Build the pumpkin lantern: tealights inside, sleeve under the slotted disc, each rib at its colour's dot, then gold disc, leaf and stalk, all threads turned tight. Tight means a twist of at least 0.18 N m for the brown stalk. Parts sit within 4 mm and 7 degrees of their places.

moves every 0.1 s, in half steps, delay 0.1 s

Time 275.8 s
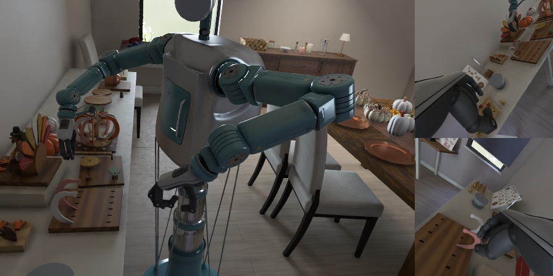C525 R387667524511599501507500400013t515532624i524560625m507561625e404597610 L492622405500600500600500490020t517478606i517429608m506456574e577552430

R503562436499478504500
R499552473
R500530494
R500512500
hold
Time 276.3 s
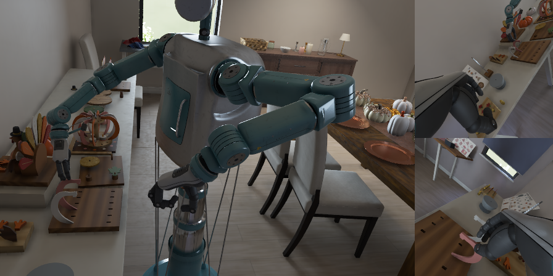C525 R387678515510600501517500401013t515532624i524560625m507561625e405604597 L492622406500600500600500490020t517478606i517429608m506456574e577552430

hold
hold
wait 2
R500502500
R498512499
R498522501
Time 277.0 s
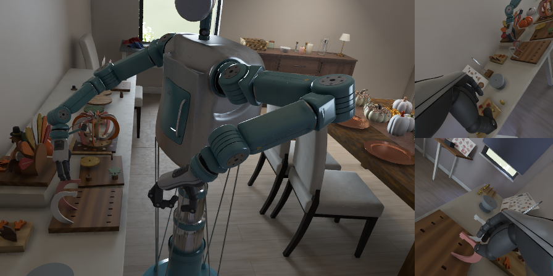C525 R387679515509600501517500401013t515532624i524560625m507561625e406605597 L492622406500600500600500490020t517478606i517429608m506456574e577552430

R498528501502500501500
R500526500
R500516500
hold
R500500500
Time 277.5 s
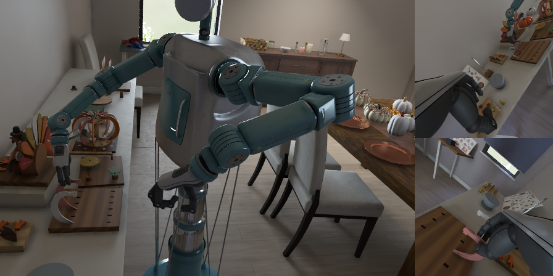C525 R387684516509600502517501401013t515532624i524560625m507561625e407607594 L492622406500600500600500490020t517478606i517429608m506456574e577552430

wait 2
Rt500504500i500496500m500495500
hold
Rt500504500i500496500m500494500
Rt500504500i500496500m500494500
Ri500496500m500495499
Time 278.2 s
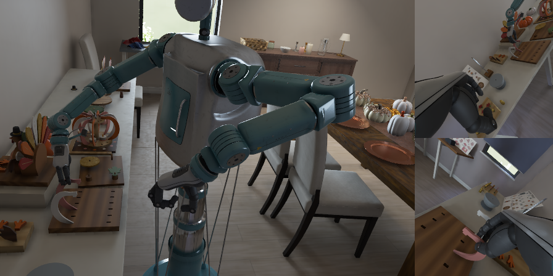C525 R387684516509600502517501401004t515536624i524556625m507554626e407607594 L492622406500600500600500490020t517478606i517429608m506456574e577552430

Rt500499500i500495500m500499499
Rt500502499i499500500m499498499
Rt501507498i499499499m499496498
Rt501512497i499498499m499495498
Rt501512497i499496499m500494498
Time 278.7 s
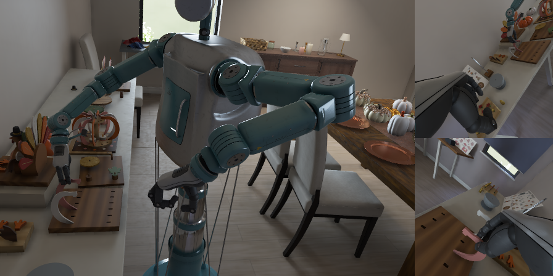C525 R387684516509600502517501401001t515537624i524554625m506553625e407607594 L492622406500600500600500490020t517478606i517429608m506456574e577552430

R500496500i499496498
R498488499t501510497i499495498
R498486499
Rm499494497
R500498500
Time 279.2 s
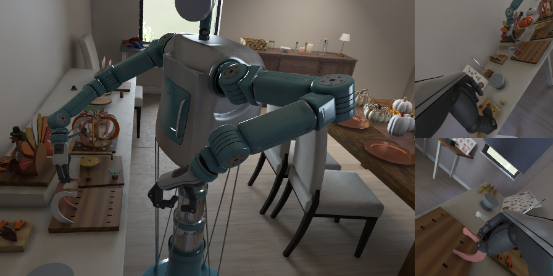C525 R386682516509600502517501401001t515538624i524554625m507553626e406606595 L492622406500600500600500490020t517478606i517429608m506456574e577552430

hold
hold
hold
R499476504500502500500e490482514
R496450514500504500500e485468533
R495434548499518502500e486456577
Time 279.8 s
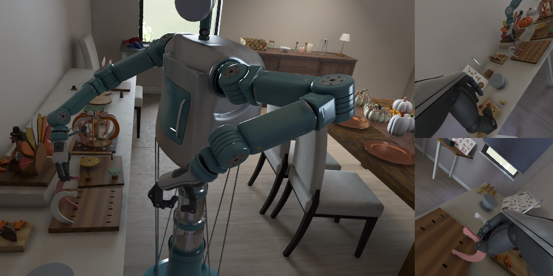C525 R386677517509600502515501401001t515538624i524554625m507553626e405603598 L492622405500600501600500490020t517478606i517429608m506456574e577552430

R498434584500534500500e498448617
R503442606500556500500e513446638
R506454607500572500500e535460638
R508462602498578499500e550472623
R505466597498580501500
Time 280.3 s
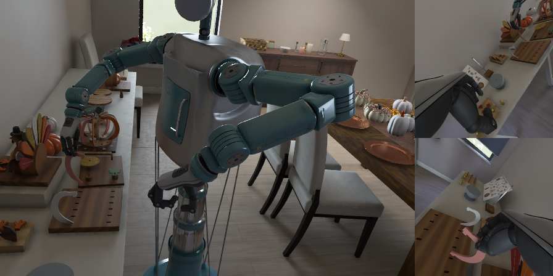C525 R387663541507600498465500406000t516542623i523552624m506550624e411592631 L492622406500600501600500490020t517478606i517429608m506456574e577552430

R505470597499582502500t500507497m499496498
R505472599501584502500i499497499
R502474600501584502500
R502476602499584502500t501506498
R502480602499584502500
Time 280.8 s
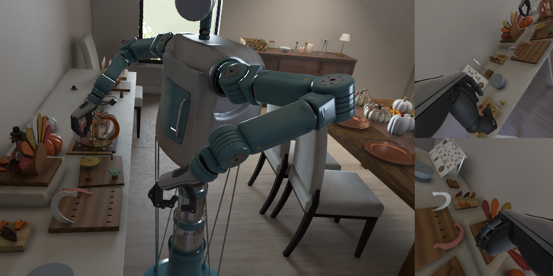C525 R388656567502600494411499454000t515543623i523551625m506549624e423582649 L492622406500600501600500490020t517478606i517429608m506456574e577552430

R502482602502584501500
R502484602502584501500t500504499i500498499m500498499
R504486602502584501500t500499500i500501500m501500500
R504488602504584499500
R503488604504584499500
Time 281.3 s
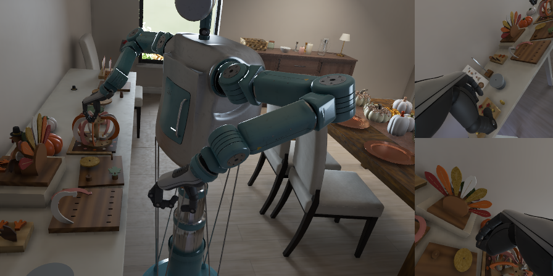C525 R389651594497600496404498527000t515541623i523552625m506550624e428573654 L492622406500600501600500490020t517478606i517429608m506456574e577552430

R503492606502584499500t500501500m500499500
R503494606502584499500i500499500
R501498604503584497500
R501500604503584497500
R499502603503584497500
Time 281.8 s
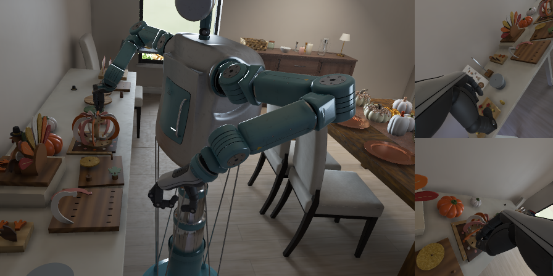C525 R390649622497600501448498585000t516541624i523552625m506550625e431565657 L492622406500600501600500490020t517478606i517429608m506456574e577552430

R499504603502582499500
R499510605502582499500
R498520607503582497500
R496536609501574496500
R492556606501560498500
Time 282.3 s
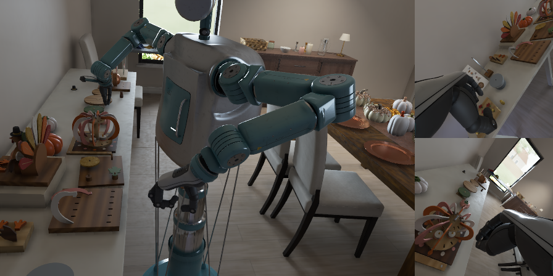C525 R390654649501600503518497598000t516541624i523552625m506550625e431563657 L492622406500600501600500490020t517478606i517429608m506456574e577552430

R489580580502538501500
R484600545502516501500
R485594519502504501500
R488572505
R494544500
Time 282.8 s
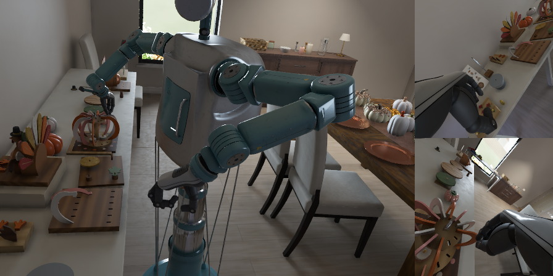C525 R387676661502600504535496593000t516541624i523552625m506550625e427579653 L492622406500600501600500490020t517478606i517429608m506456574e577552430

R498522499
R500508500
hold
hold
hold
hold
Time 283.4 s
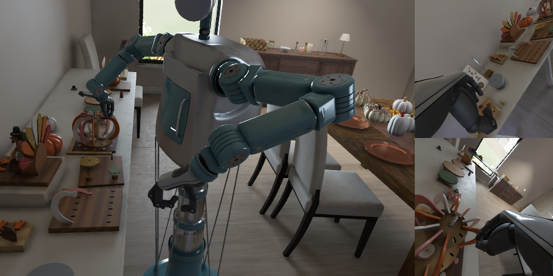C525 R387678661501600504535496594000t516541624i523552625m506550625e427581652 L492622406500600500600500490020t517478606i517429608m506456574e577552430

R501478488500498500500i500501500
R501458471500494500500t500498500i500503500m500504500
R501450434500480500500t500494501i500507501m500509501
R504456402498464499500t499492501i500508501m500510501
R504466385498446501500m500507500
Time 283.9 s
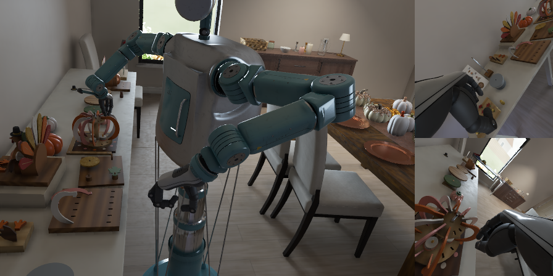C525 R387669649501600504521496598007t515536624i523558625m506557626e427576653 L492622406500600500600500490020t517478606i517429608m506456574e577552430

R504474385499432502500t500497500
R505482388499424502500
R505486389498422501500
R504490391498422501500e489512489
R504490393498422501500e489512489
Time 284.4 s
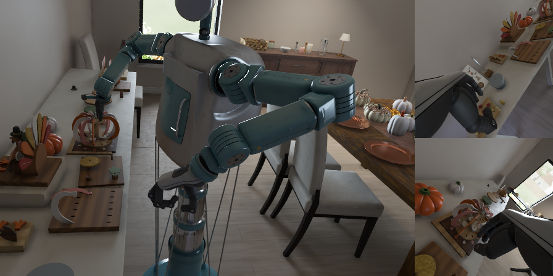C525 R388664620497600502457497590013t515533624i523561626m506561625e426579652 L492622406500600500600500490020t517478606i517429608m506456574e577552430

R504492391498420501500
R506494394496422499500
R504496391496422499500
R502496393496422501500
R504498391496422501500
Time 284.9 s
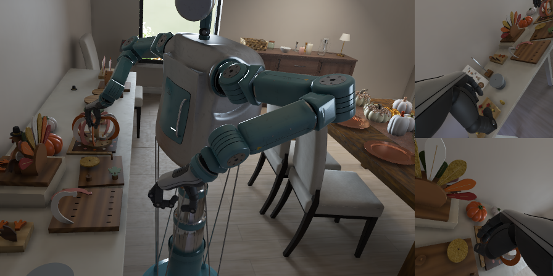C525 R388662588497600497406498533013t515533624i523561626m506561625e423584648 L492622406500600500600500490020t517478606i517429608m506456574e577552430

R504498393498422499500
R504500393498422499500
R502500393496420499500
R502502391496420499500
R502502393496422499500e471512461
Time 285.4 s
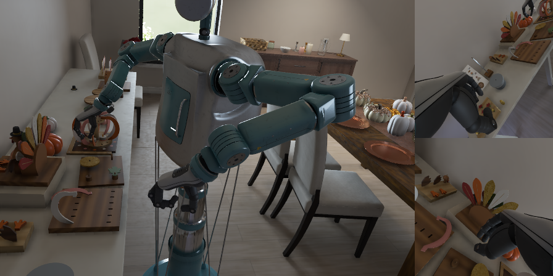C525 R389662560501600494407499463013t515533624i523561626m506561625e419590642 L492622406500600500600500490020t517478606i517429608m506456574e577552430

R502504393499422498500
R500504392499422498500
R502508391499422498500
R502508391499422498500
R502510393499422498500
